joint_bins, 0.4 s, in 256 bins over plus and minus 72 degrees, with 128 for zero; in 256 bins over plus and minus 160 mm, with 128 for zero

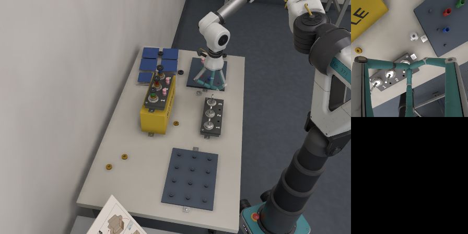R joints 71 112 -100 123 -100 63 16, 208 -477 80, 0 0 -100, -100 6 0, 0, tips 0 -7 168, 6 3 168, -5 2 168. Torso joints 479. Base. Camera 743 461 1063, -25 -63 -74, -94 35 2

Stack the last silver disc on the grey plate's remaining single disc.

128 126 124 118 130 123 167 53 128 111 128 143 137 128 113 137 128 128 128 128 128
